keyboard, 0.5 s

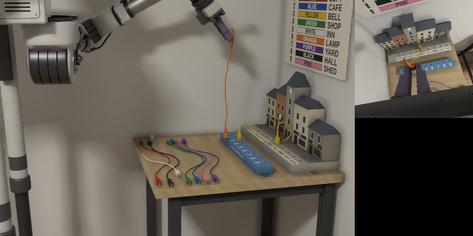R 160 124 1500, 59 80 13, 22 0 -98, 11. Base. Camera 517, 0 25 97, 100 0 0

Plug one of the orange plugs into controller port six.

> a68 f30 w49 x11
